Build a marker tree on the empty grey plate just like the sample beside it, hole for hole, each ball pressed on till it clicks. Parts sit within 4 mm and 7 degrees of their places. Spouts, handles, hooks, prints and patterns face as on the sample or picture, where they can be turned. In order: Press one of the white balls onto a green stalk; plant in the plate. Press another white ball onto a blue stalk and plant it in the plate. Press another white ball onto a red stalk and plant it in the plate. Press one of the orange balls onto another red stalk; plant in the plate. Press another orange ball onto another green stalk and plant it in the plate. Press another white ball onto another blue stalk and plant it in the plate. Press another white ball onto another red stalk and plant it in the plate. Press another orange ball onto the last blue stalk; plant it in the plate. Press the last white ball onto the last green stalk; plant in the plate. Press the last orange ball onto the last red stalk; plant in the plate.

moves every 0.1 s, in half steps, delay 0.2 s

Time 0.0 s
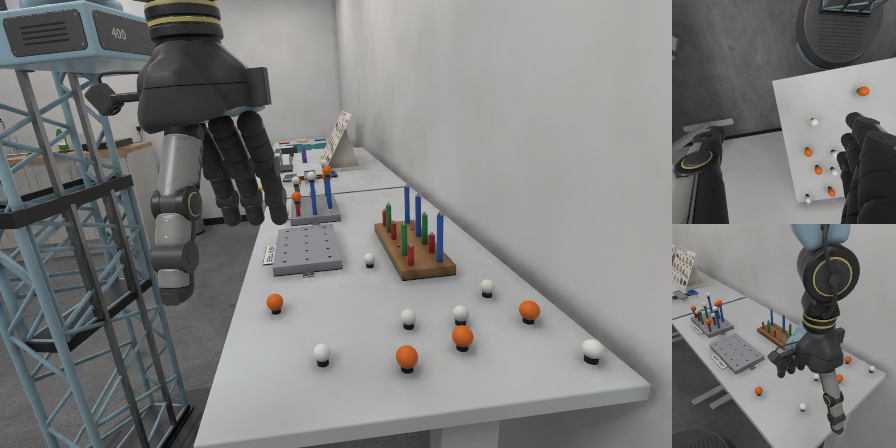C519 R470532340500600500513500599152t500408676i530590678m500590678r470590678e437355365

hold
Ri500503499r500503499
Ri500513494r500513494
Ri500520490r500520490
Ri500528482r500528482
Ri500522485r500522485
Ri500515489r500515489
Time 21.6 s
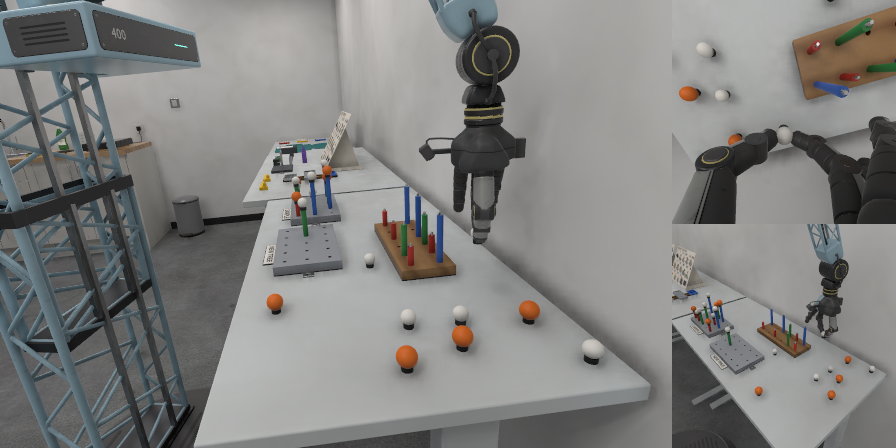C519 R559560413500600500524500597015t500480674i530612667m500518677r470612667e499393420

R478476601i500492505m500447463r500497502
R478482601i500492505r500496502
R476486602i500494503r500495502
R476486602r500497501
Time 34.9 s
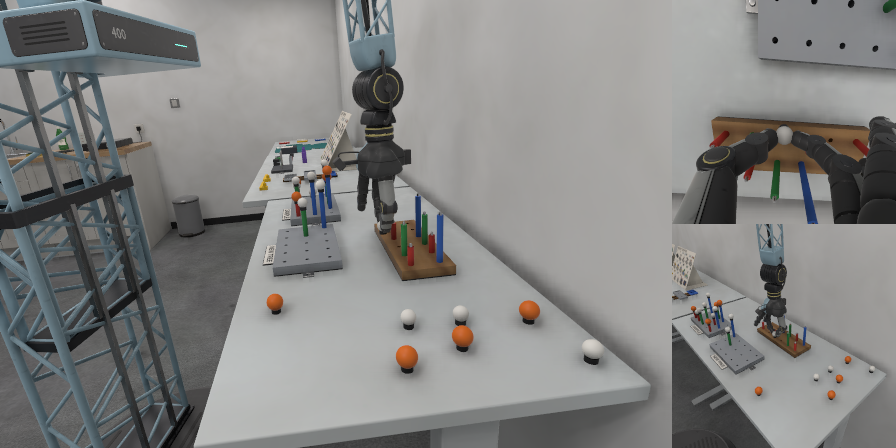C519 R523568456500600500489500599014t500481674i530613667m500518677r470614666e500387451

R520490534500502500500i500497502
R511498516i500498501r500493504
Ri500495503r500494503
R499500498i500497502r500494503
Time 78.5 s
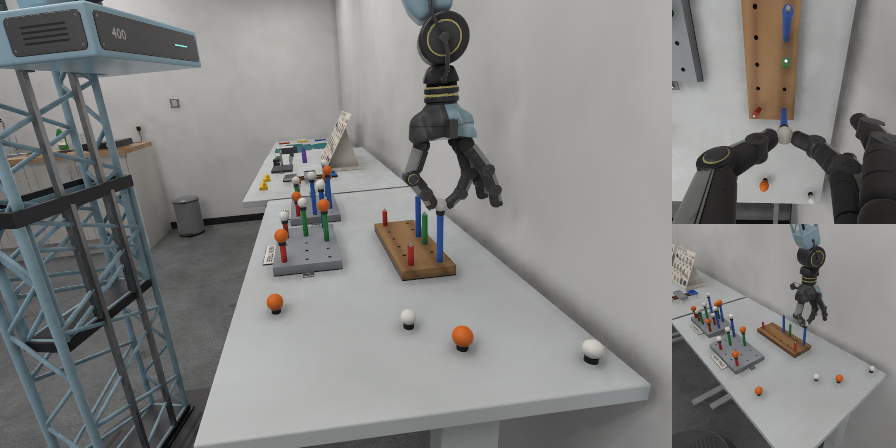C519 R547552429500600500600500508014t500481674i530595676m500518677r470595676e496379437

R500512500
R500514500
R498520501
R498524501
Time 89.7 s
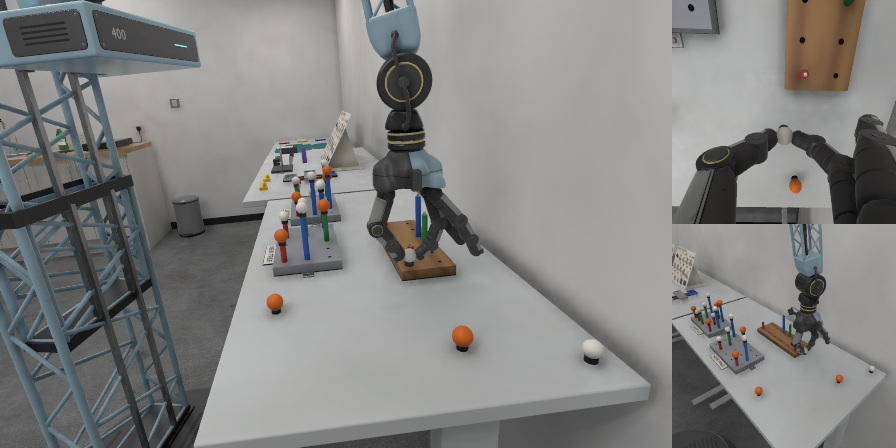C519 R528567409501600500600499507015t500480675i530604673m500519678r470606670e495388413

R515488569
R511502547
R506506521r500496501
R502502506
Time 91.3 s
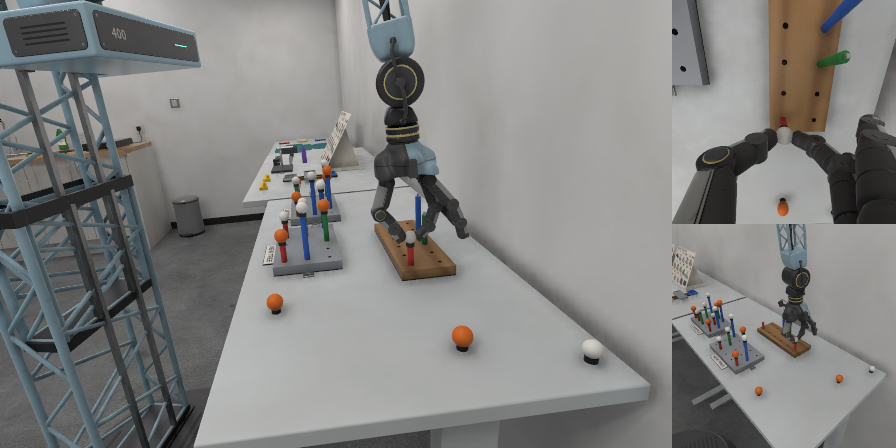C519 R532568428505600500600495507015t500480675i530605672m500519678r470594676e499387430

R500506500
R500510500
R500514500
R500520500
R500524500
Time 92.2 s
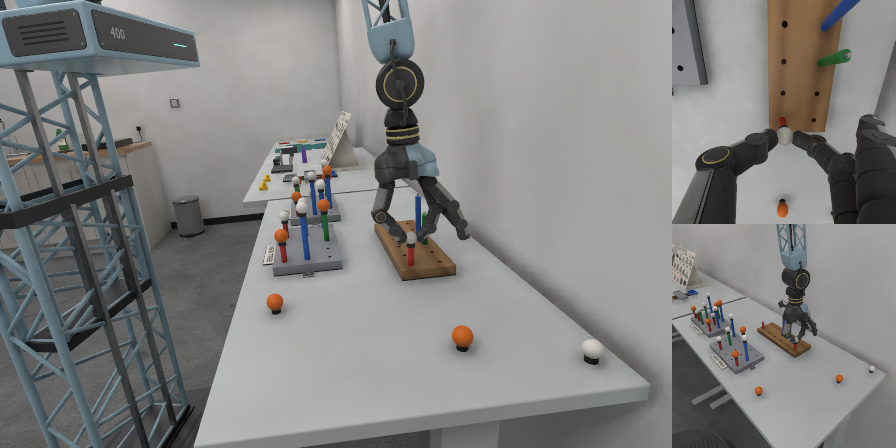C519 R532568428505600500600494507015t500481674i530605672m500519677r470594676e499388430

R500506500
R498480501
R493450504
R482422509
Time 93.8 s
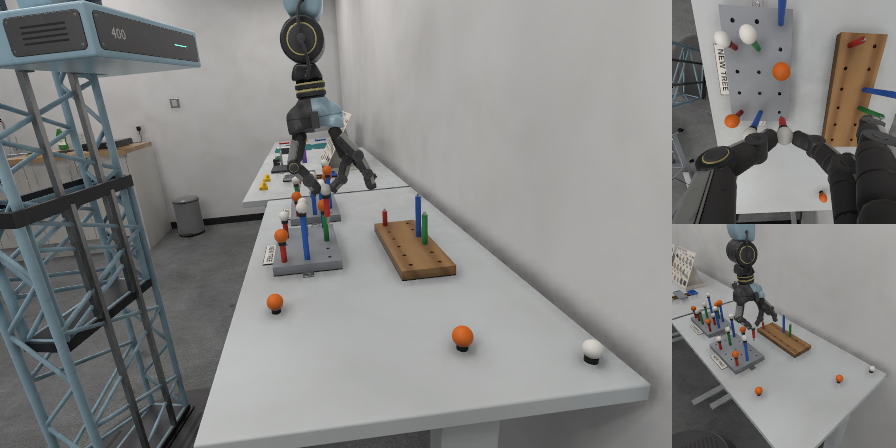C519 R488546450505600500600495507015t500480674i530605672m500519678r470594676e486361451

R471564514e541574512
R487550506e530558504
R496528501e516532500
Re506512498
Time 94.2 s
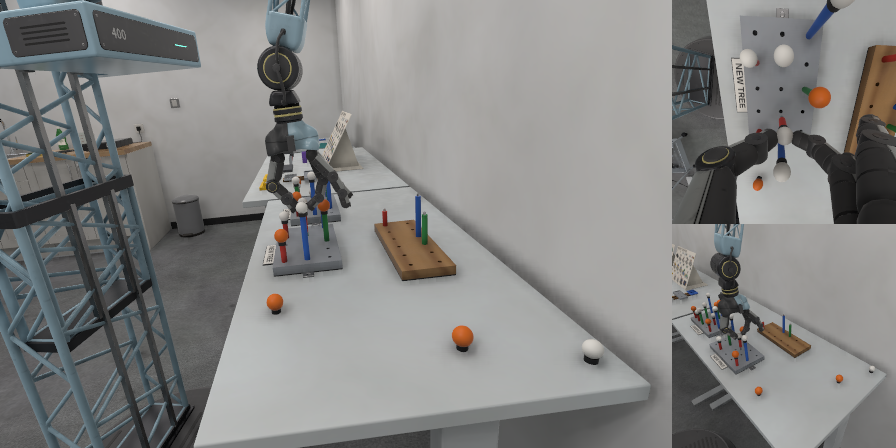C519 R477558456505600500600495507015t500480674i530605672m500519678r470594676e494375455

hold
hold
hold
R500500500
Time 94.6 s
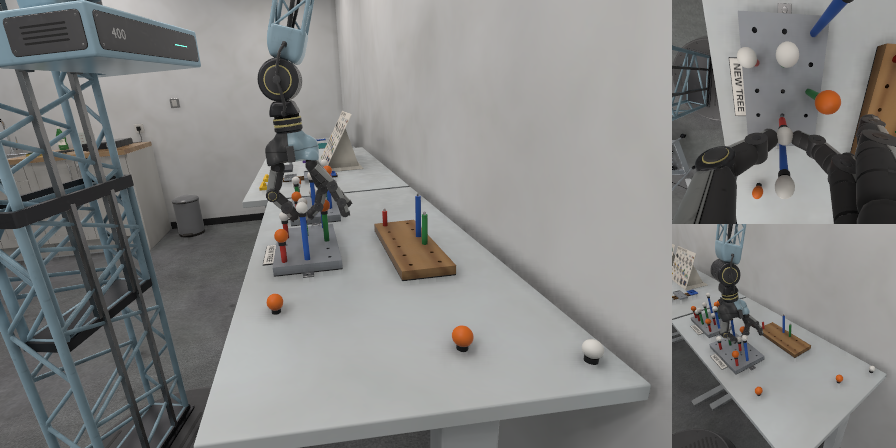C519 R476562457505600500600495507015t500480674i530605672m500519678r470594676e496379455

R498504501501500498500
R498508499503500495500
R499510498
R499512498
R500512500
R500510500
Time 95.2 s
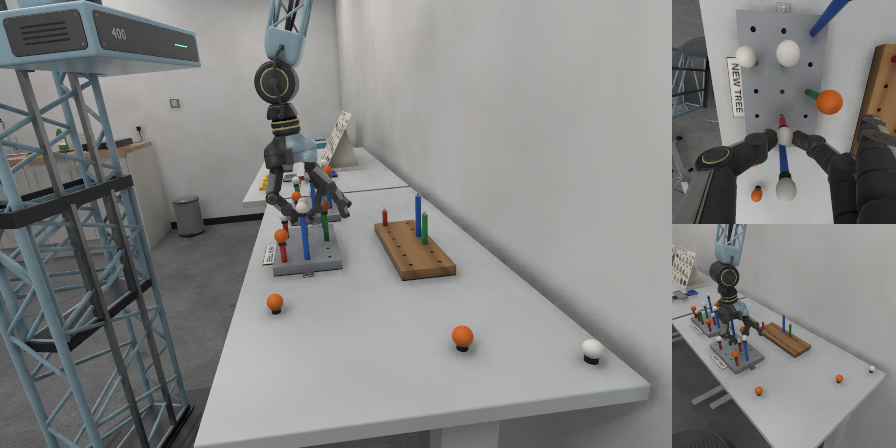C519 R476563456507600501600493507015t500480674i530605672m500519678r470594676e498381453

R500508500
R500510500
R500512500
R498514501
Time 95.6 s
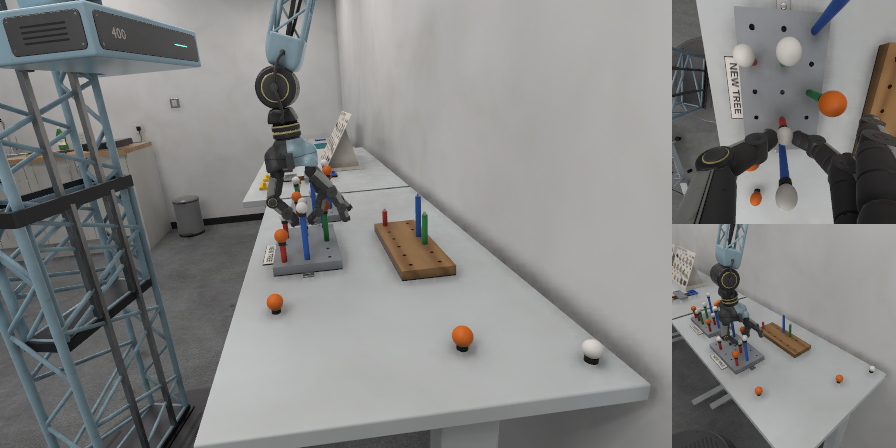C519 R476565456507600501600493507015t500480674i530605672m500519678r470594676e499383453

R498514501
R500514500
R500514500
R500514500
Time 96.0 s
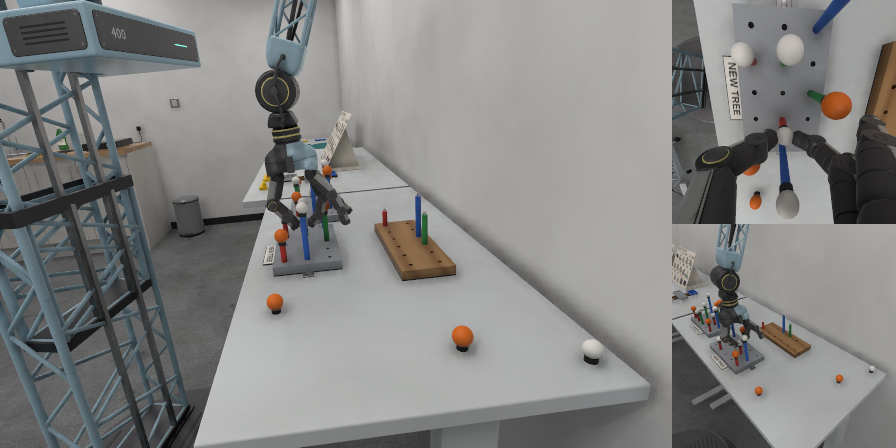C519 R476567456507600501599493507015t500480674i530605672m500519678r470594676e499386453

hold
hold
hold
R500504500t500521491i500502499m500465483
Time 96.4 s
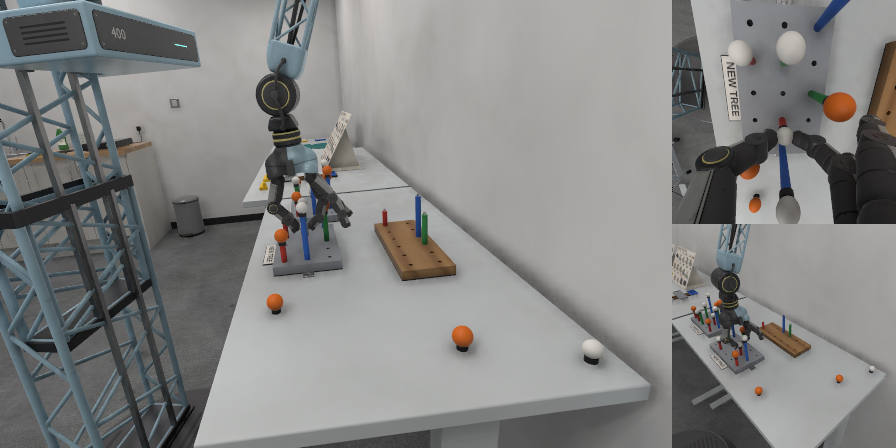C519 R476568456507600501599493507015t500481674i530605672m500519678r470594676e500387453

R500502500t500502499i500501500m500496499
R500500500t500499500m500500501
Rm500500499
Rt500500499m500500499
Rt500500499m500500499
R500496500t500496500i500503498m500504500r500504498
R500486500t500489501i500508494m500509500r500514493
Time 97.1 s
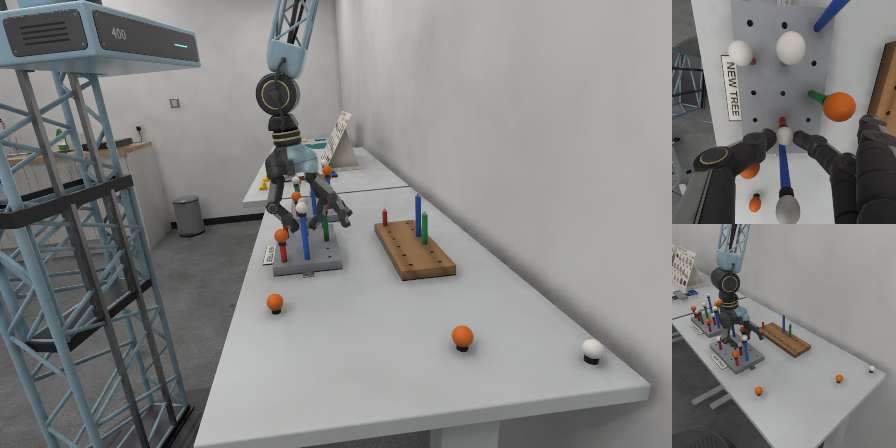C519 R476568456507600501599493507020t500478674i530605672m500522678r470594676e500387453

R500470500t500487502i500514489m500510500r500522488
R499452498t500491501i500512491m500506500r500521488
R502430493t500497501i500511492r500514490
R510416485500498500500i500515488r500510492
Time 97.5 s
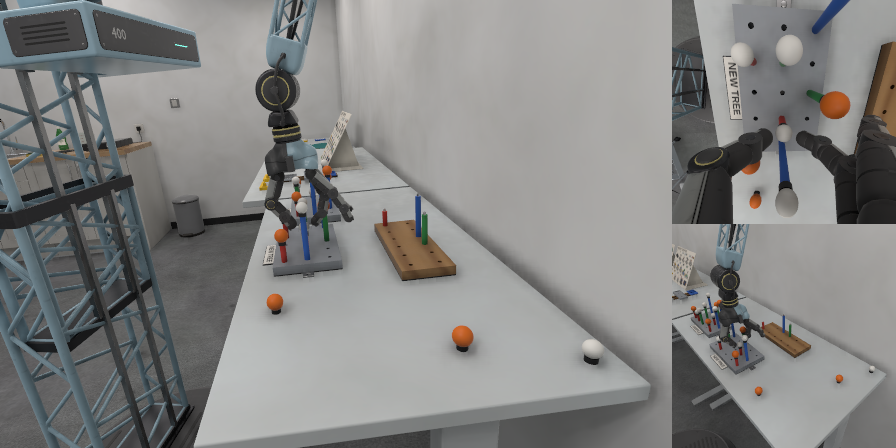C519 R476565456507600501599493507035t500471675i530607671m500529678r470606670e499383453

R519420472i500512490
R532436456501498502500r500505496
R545460438
R556480423499498502500i500503497r500501499
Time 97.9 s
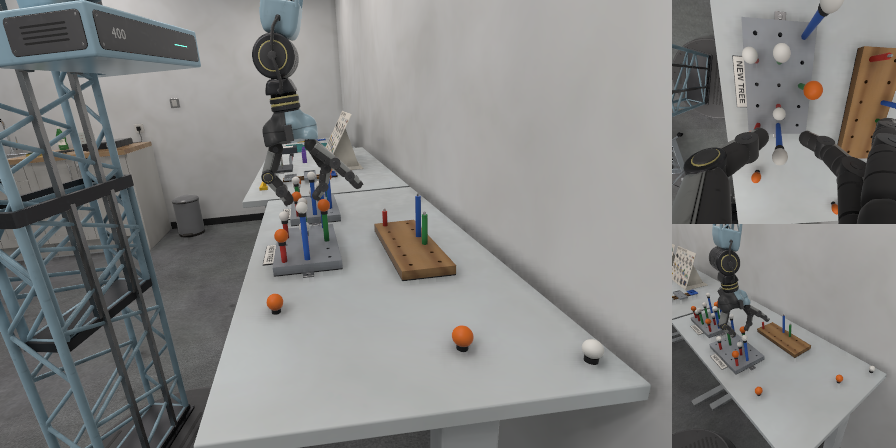C519 R478549453507600501599493508040t500467676i530621660m500531678r470622659e489365450

R560500415499498502500
R561512413501498502500i500503497
R563522412501498502500r500501499
R563526412501496502500i500504496
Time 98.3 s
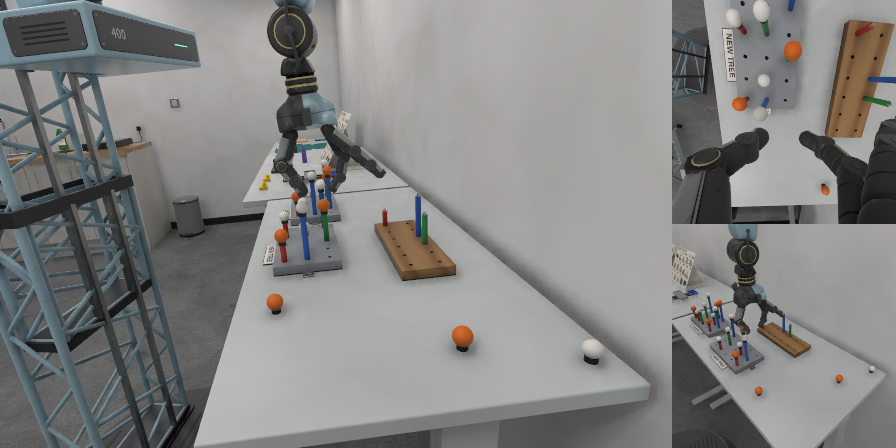C519 R489544438505600501599495510040t500467676i530622659m500531678r470624658e484359437

R562528415
R562528415498498501500
R561528413498498501500
R562528415498496501500
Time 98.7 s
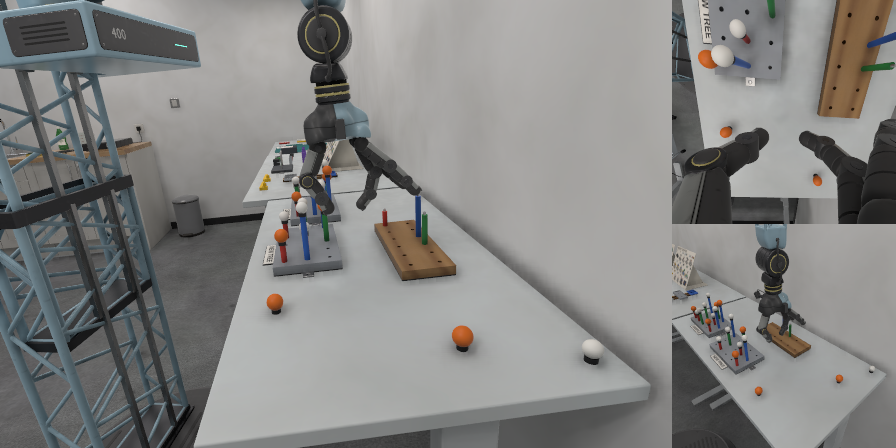C519 R502549420503600502599496512040t500468676i530622659m500531678r470625657e485365419

R562528415
R562528415500498500500
R561528413500498500500
R561528413498498501500
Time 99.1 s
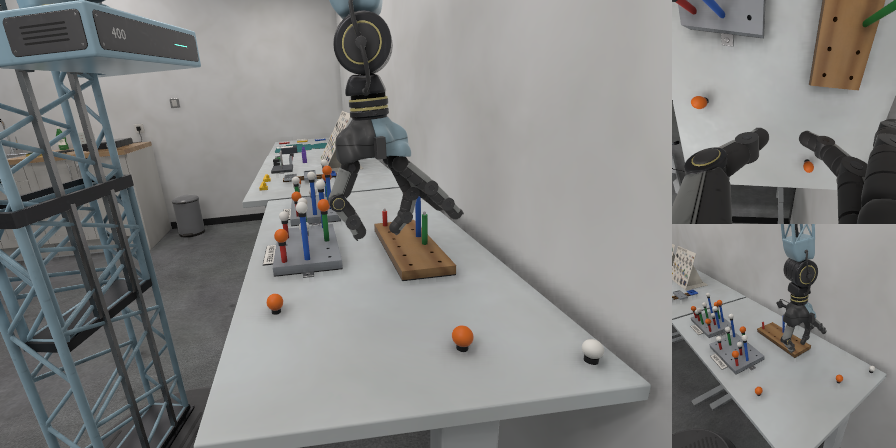C519 R515555401502600501599498514040t500468676i530622659m500531678r470625657e486374406

R560530415498498501500
R559534420498498501500
R556542423500498500500
R551546428500498500500
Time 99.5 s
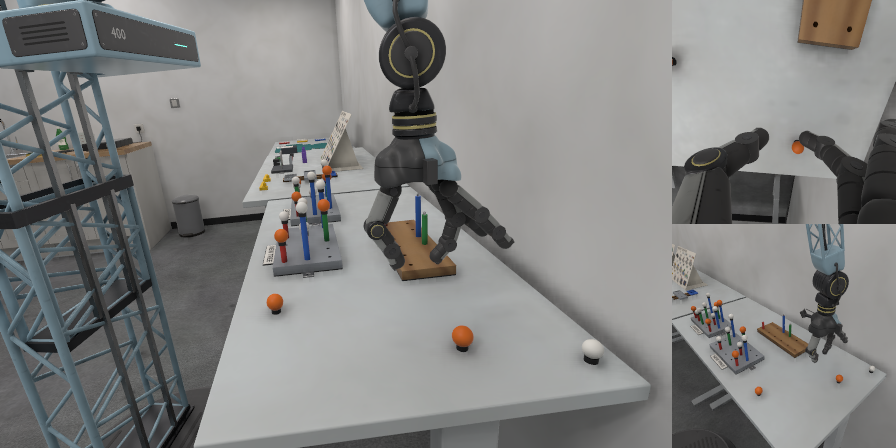C519 R529561383501600501599499516040t500468676i530622659m500531678r470625657e486385394

R536546449
R520540474
R508522492
R503506497
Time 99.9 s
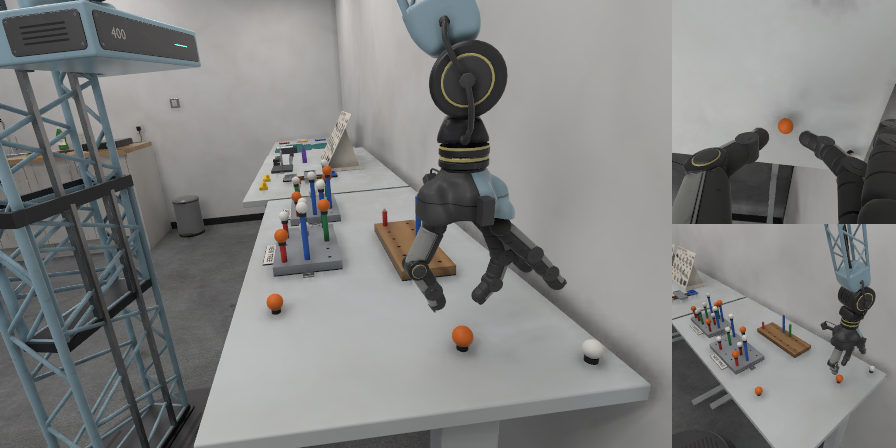C519 R539571368499600501598501517040t500468676i530622659m500531678r470625657e487400385

hold
hold
R496510501t500502500i500503497m500499500
R496520499t500503499i500502498m500496499r500499501
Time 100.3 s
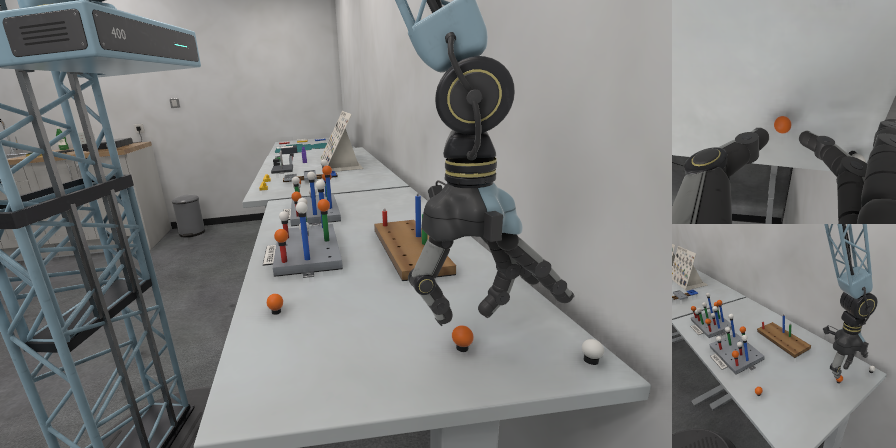C519 R540574367500600501598500517040t500468676i530622659m500531678r470625657e487403384

R496530499t500512497i500499500m500482495r500495505
R500530500t500501500i500503497m500499500r500500501
R500526500t500509498i500502498m500488497r500497503
R500520500t500495502i500508493m500508503r500502498
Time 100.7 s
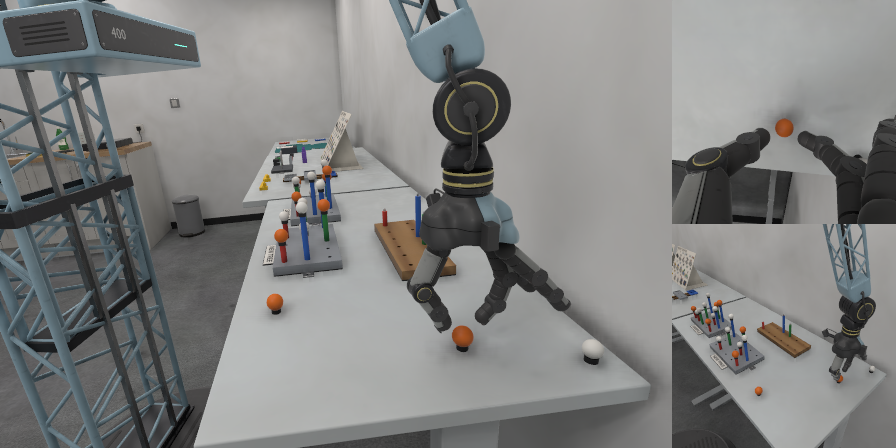C519 R539577367500600500598500517032t500471675i530620661m500526677r470624658e488406384

R500514500t500496501i500505496
R500508500i500505496
Ri500502498r500503497
hold
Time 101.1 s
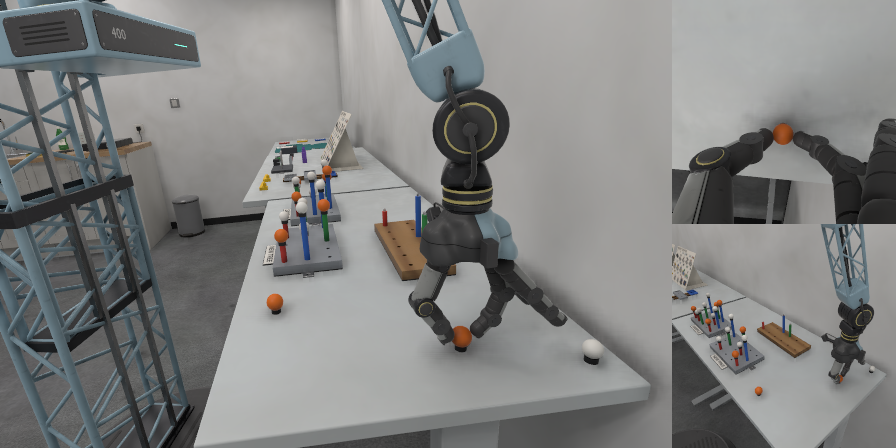C519 R539582367500600500598500517029t500472675i530623659m500525677r470622659e489410384

Rr500504496
Ri500503497
Rt500501500i500502498m500498500r500503497
Rt500504500m500494500
R498502501
Rt500504501m500494500
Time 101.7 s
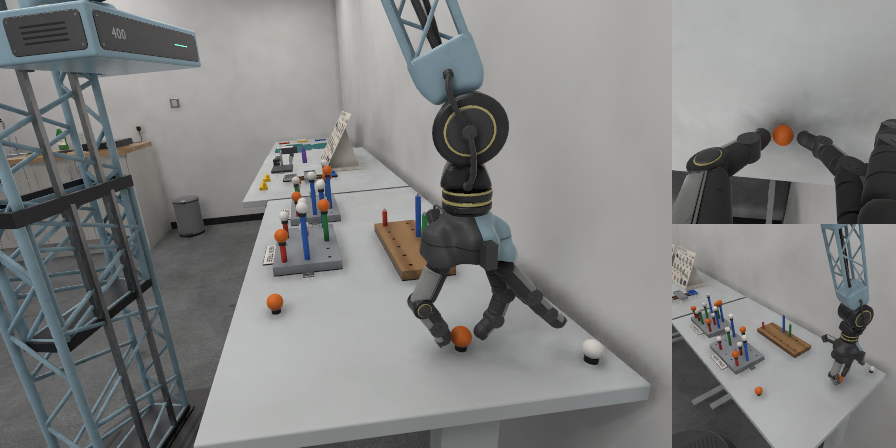C519 R539582367500600500598500517035t500470676i530622659m500528678r470622660e489410383

Rt500504501m500494500
Rt500499500m500499499
R499496502t500514495i500501499m500478491r500502498
R501484510t500528487i500498502m500457476r500498501
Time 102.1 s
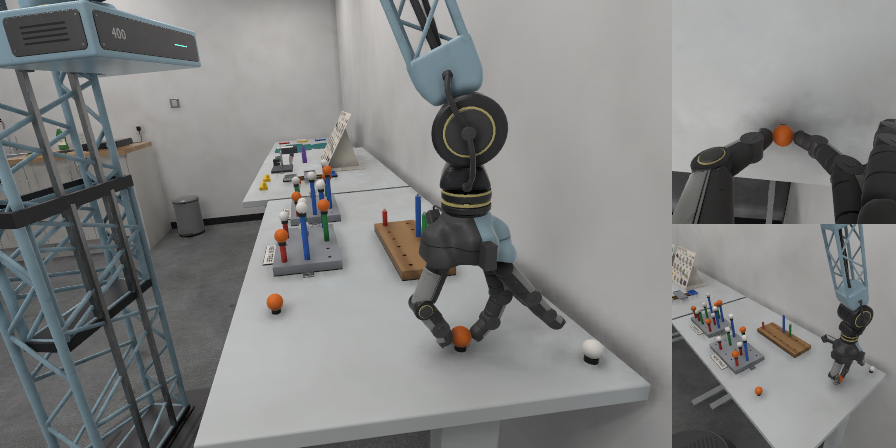C519 R539583367500600500598500517025t500474676i530622660m500522679r470621660e489410383

R502470522t500539479i500494505m500446463r500495504
R501460549i500492506r500493505
R504456574t500538479i500491506m500446463r500495504
R504458592t500537480i500493505r500496502
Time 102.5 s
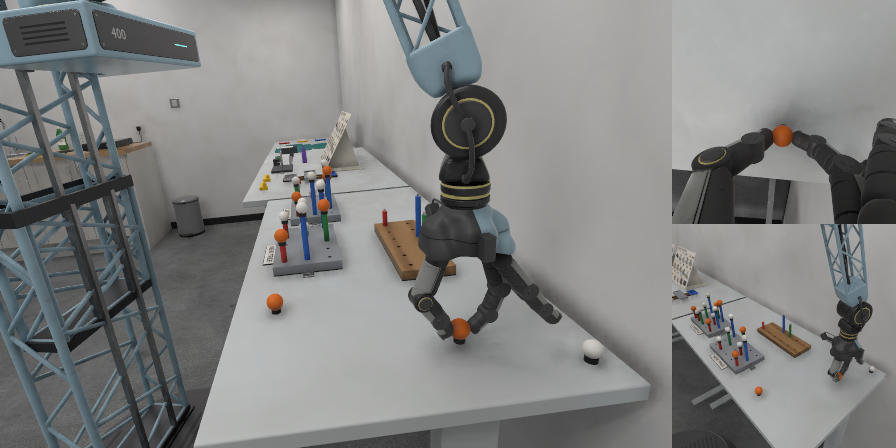C519 R539580369500600500598500517021t500475675i530619662m500519677r470616664e489407385

R504462598i500492505r500499500
R502466599i500492505r500499500
R504466598r500494504
R504466598i500494503r500492505
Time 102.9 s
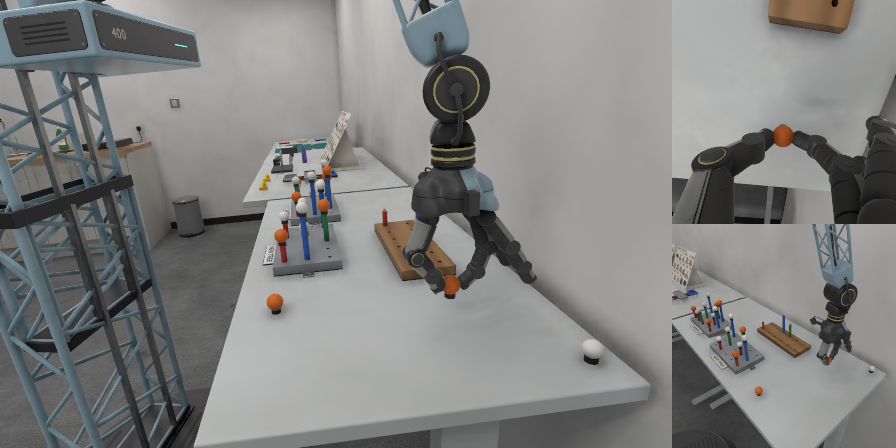C519 R540571387501600500598499517020t500476674i530610669m500520677r470608670e493396398

R505466600
R505468600i500496502r500498501
R504468598i500495502r500499500
R504466598
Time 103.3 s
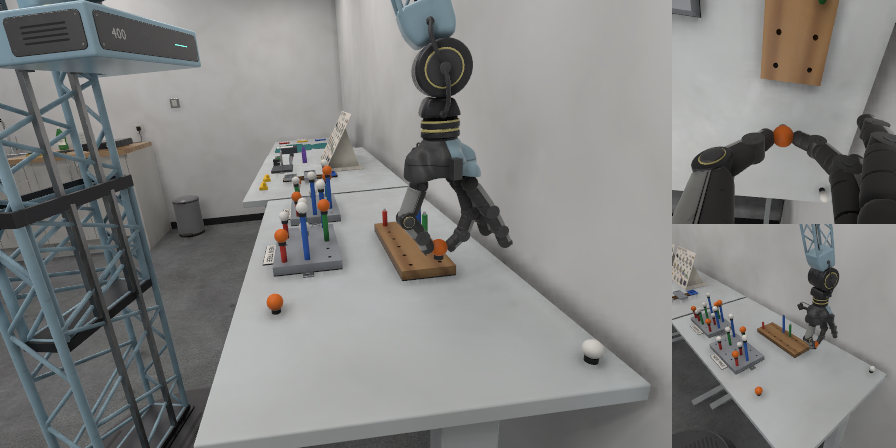C519 R541564408500600500598500517020t500476674i530601673m500520677r470602674e495388414

R504466598i500496502r500498501
R504468598i500497501r500497501
R504468598
R502468599
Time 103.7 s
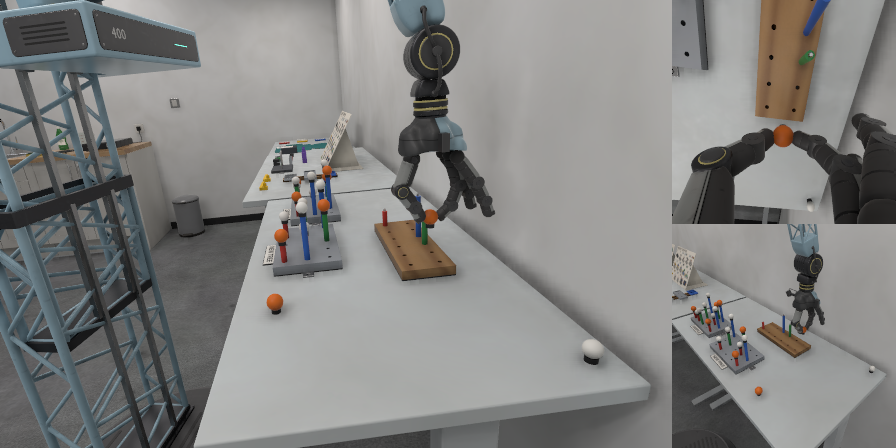C519 R542557429500600500598500517020t500476674i530596675m500520677r470600674e496381430

R503468601501498502500r500497501
R504474598
R506480590
R502492570
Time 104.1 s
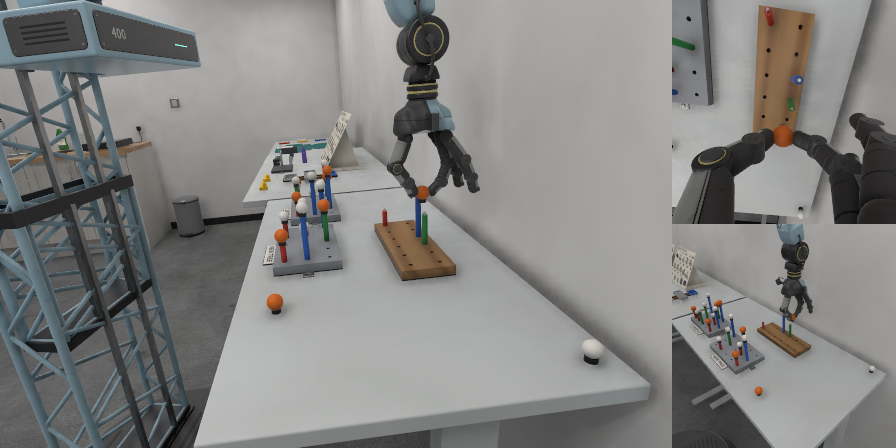C519 R542550450500600500598500518020t500476674i530594676m500520677r470597675e495375446

R502502547
R500504523
R500502508
hold
